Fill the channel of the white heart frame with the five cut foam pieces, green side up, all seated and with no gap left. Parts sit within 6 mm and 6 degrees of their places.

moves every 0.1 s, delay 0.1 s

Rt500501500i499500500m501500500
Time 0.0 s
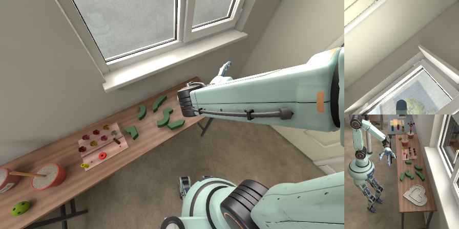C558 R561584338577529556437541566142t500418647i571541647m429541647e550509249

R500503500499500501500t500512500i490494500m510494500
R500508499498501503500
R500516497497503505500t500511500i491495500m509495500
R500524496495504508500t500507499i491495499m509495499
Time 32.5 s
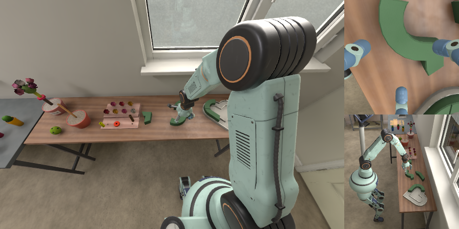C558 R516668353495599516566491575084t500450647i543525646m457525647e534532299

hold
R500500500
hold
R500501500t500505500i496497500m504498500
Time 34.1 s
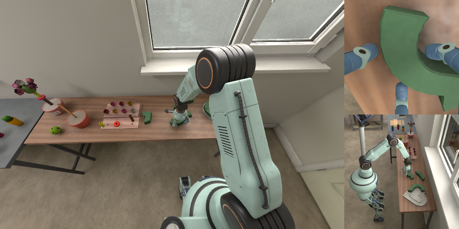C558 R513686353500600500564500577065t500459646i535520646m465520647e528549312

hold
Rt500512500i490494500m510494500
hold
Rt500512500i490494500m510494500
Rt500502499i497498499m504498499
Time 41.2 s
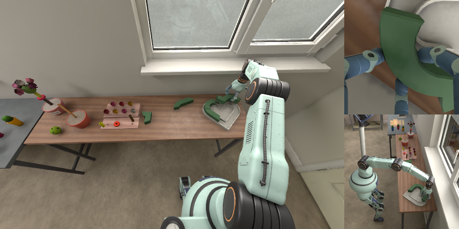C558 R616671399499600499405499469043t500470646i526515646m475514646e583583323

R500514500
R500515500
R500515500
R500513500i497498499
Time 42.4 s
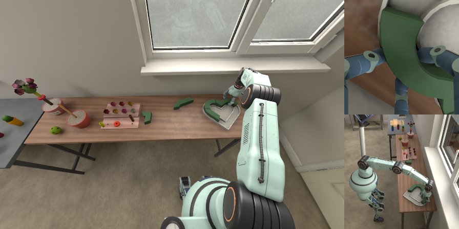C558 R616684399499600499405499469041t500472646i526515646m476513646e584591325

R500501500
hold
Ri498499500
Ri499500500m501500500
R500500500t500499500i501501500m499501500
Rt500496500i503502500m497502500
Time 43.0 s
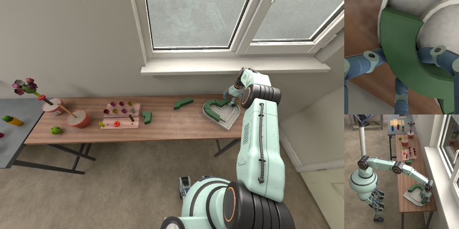C558 R616684399499600499405499469041t500472646i527515646m476513646e584591325

R500499500t500494500i504502500m495503500
R500496500t500489500i510506500m489507500
R500492500t500491501i507504501m490506501
R499486499500499500500t500493501
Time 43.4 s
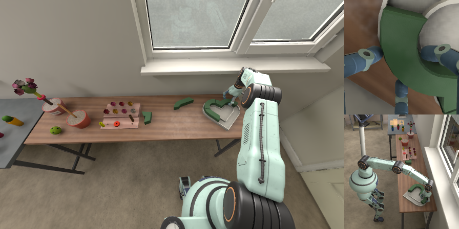C558 R616682399499600499405499469060t500462646i534520646m468518646e583590325

R498482497500498500500
R494484491500494500500
R491490485500490500500
R489497482500489500500
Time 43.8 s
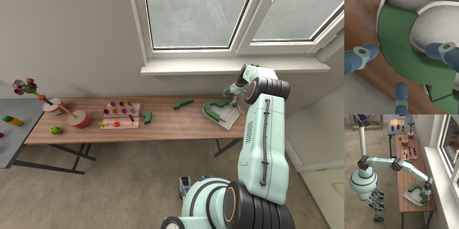C558 R614676396499600499407499463066t500459647i536520647m465520647e582582324

R489502483500489500500
R493506489500492500500
R497508495500496500500
R499507498
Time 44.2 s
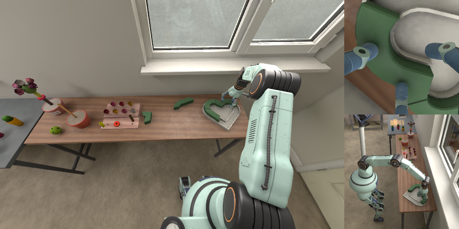C558 R610678390500600500413500450066t500459647i536520647m465520647e580572322

R499505499
hold
Rm499502500
hold
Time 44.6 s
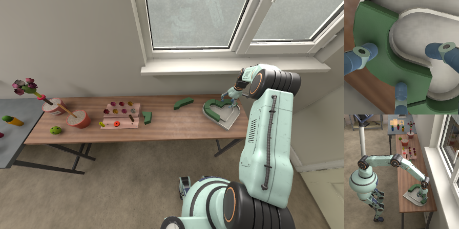C558 R610679390500600500414500450066t500459647i536520647m464520646e580572322

hold
R499498500500500500500t500495500i504502500m496504500
R497492499m495504501
R492484499500498500500i503502500m497502500
R485479498501496500500t500499500m499500500
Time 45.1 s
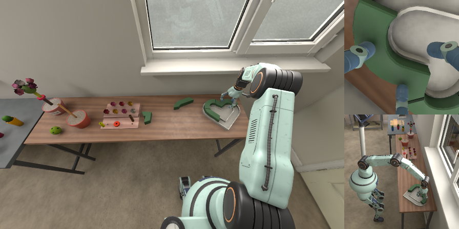C558 R608675390500600500414500449075t500454647i539522647m460524647e579569321

R475478496501494501500
R465480494502492502500t500501500
R455487492502490502500
R450494491503489502500
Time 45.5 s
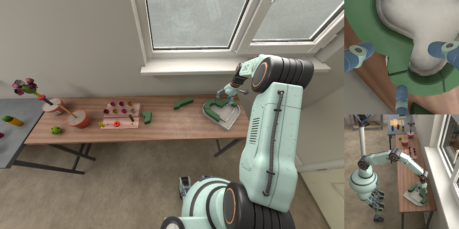C558 R593667388498600503421501439075t500455647i539522647m461523647e571557317

R448497491503488502500
R448497491503488502500
R447498490503487502500
R447498490503487502500
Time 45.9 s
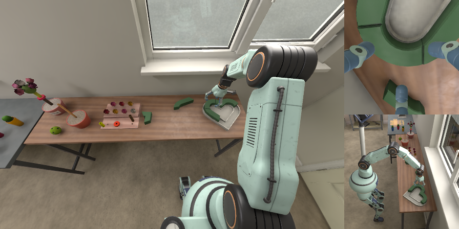C558 R570666384495600508434503425074t500455647i539522647m461523647e561548314

R447498491504488502500
R447498491504488501500
R447498490504488501500
R447498491504488501500
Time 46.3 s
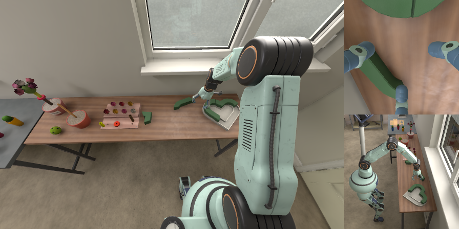C558 R547665381492599513449507415074t500455647i539522647m461523647e550543311

R447499491504488501500
R448501491504488501500
R447502491504488501500
R447503491504487501500
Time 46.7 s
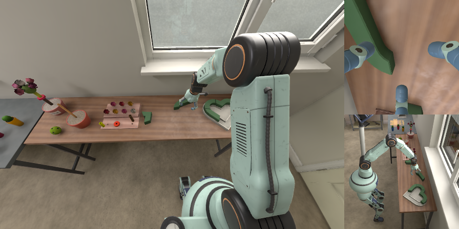C558 R523665377489598517465512407074t500455647i539522647m461523647e539541308

R447503490504487501500
R448504491504488501500
R447504491505488500500
R447503490505488500500
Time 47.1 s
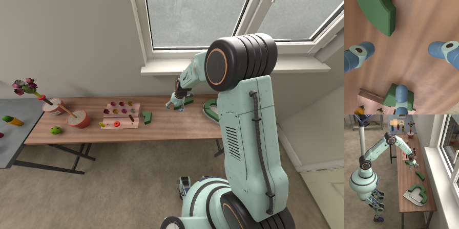C558 R503667374486597520481517403074t500455647i539522647m461523647e532541307

R447502490505488500500
R448501491505489500500
R447501491505488500500
R448501491505488500500
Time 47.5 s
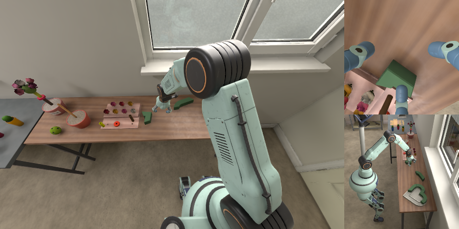C558 R476668370482595525501526403074t500455647i539522647m461523647e517544304

R453500493505490500500
R460500493504492499500
R472500495503494500500
R483500497502496500500
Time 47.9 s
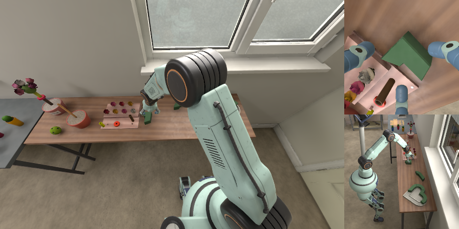C558 R460667368480594528513531406074t500455647i539522647m461523647e510547303

R492500498501498500500
hold
hold
hold
R499503501498500499500t500502500i498499500m502499500
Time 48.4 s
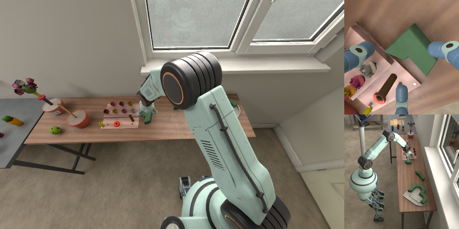C558 R456668367479594529515532407074t500455647i539522647m461523647e508548302

R498506502496499497500t500504499i495497499m505497499
R497511504492499494500t500501500i499499500m501499500
R496514504489500491500t500504499i495497499m504497499
R496516504488499490500t500500501i500500501m500500501
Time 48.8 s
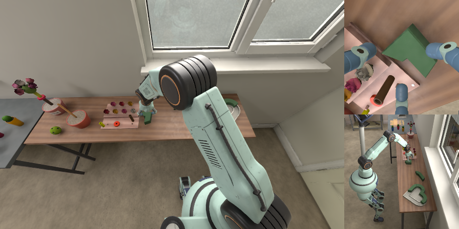C558 R455671368485597520518522404069t500457646i536521646m463521646e504555306

R496518504488499491500t500503500i496498500m504497500
R496519503490499492500t500500501i500500501m500500501
R497519503492499494500t500501500
R498518502495500497500i501501500
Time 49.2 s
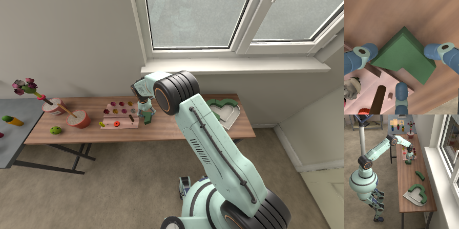C558 R454678369497600505521505402064t500459647i534519647m465520647e500567310

R500516501
R500511500500500499500
R500507500i501500500
R500503500500500500500
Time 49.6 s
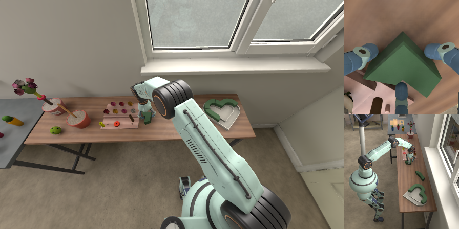C558 R454685370500600500521500402065t500459647i535520647m464520647e498575312

hold
hold
Rt500512500i489494500m511494500
hold
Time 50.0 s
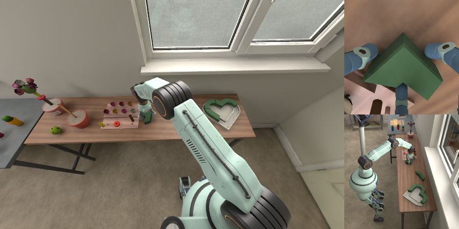C558 R454685370500600500521500402065t500459647i535520647m465520647e498576312

Rt500512500i489494500m511494500
Rt500504499i495497498m505497498
Rm505497498
Ri496498498
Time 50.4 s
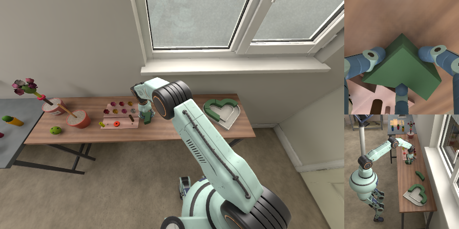C558 R454685370500600500521500402047t500469647i527516647m472516647e498576312

R500498500
R500494500
R504489499500502500500
R511483498500505500500
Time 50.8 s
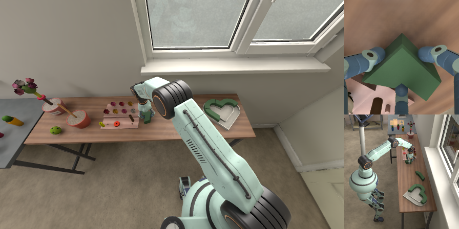C558 R455683369500600500520500402047t500469647i527515646m472516647e499573311

R521481498500509500500
R531482496500514500500
R537484495500516500500
R537484495500516500500
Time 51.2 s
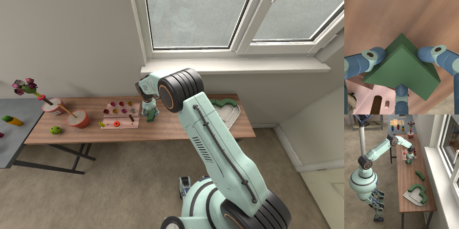C558 R467675368500600501501501400047t500469647i527515646m472516647e506561310

R531487496499514499500
R522491498499511499500
R512496499500506500500
R505499499
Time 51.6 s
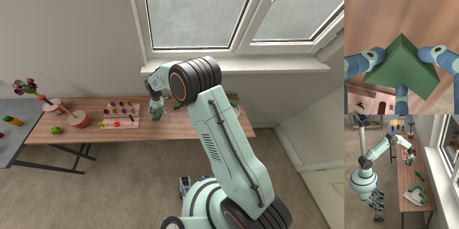C558 R477671366500600500485500401047t500469647i527515646m472516647e512553309

R501499500500500499500
hold
R500500500
R503500499500501500500i498499499m503497498
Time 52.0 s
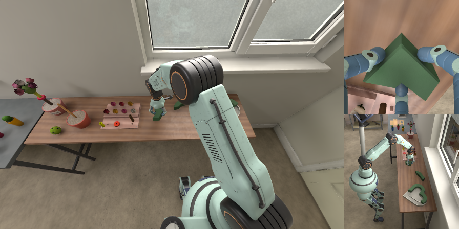C558 R478671366500600500485500401046t500469647i527515646m473516647e512553309

R507500499500503500500t500502499i498500500m502498499
R514500498500506500500i499500500
R522500497500510500500
R530499496500514500500t500501500
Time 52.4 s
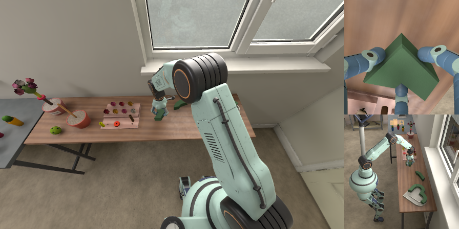C558 R483671365500600500476500403047t500469646i527515647m472516646e516551309

R536499495500516500500
R539499494499517500500
R540499495500518500500m502499500
R539499495500518499500
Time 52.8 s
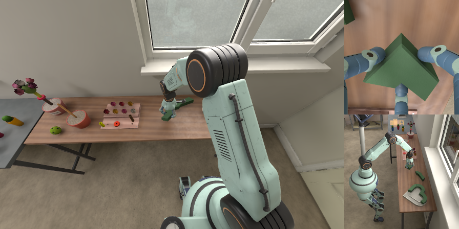C558 R498671363500600500455500411047t500469647i527515647m472516646e522546308

R540499494500518499500
R539499495500518500500
R540500495499518500500
R540499495499518499500i499500500
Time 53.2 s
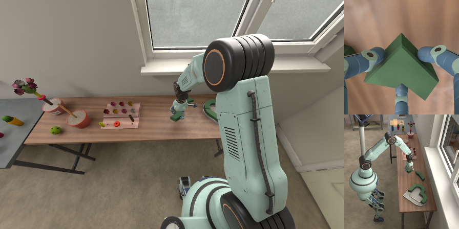C558 R515670360500600500432500427047t500469647i527515647m472516647e531542307

R539499495500517499500
R539499495500517499500
R540500494500518499500
R539499495500518500500
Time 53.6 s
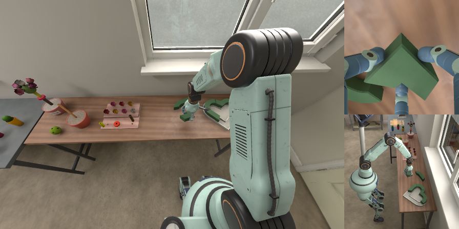C558 R535670357500600500413500450047t500469647i527516647m472516647e541538306

R539499495500518500500
R539499495500517499500m501498499
R539500494500517499500
R539499495500518500500
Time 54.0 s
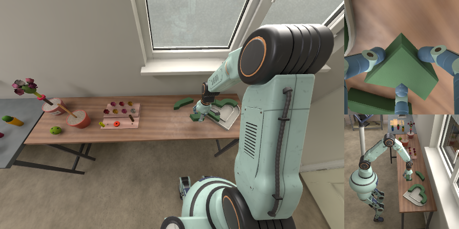C558 R550670355500600500404500472047t500469647i527516647m472516647e548536305

R540499495500518500500
R540499495500518499500
R539499495499518499500
R539499495499517500500
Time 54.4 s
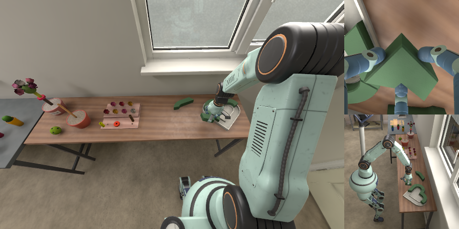C558 R567669352500600500400500499047t500469647i527516647m472516646e557536304

R539500495500517500500m502499500
R539500495500518499500
R539499495500518499500
R537499495500516499500
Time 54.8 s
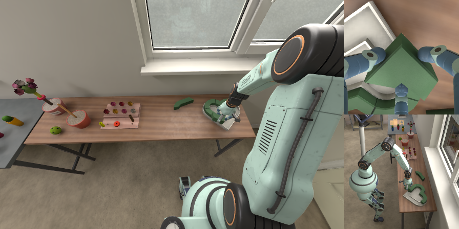C558 R584669349500600500403500526047t500469646i527516647m472516647e566536303

R532500496500514499500
R525500497500511500500
R517500497500508500500
R509500498500505499500
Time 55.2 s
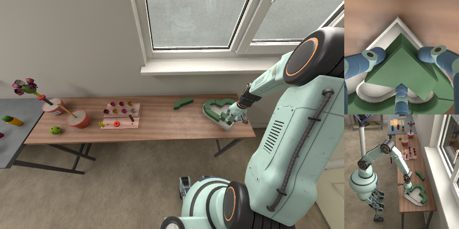C558 R597669347499600500410500544047t500469646i527516647m472516647e573537302

R503500500
hold
hold
hold
R500500500500499501500t500502499i497499499m504497499
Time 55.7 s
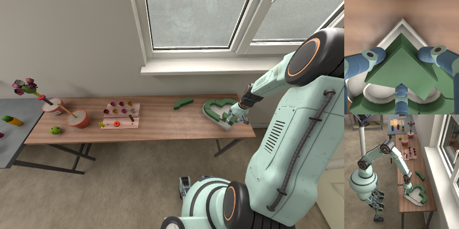C558 R599669347500600500412500547047t500469646i527516647m472516647e574537301

R500501500t500503499
R500504500500499500500i496498499m505497499
R500506500500499500500
R500507500
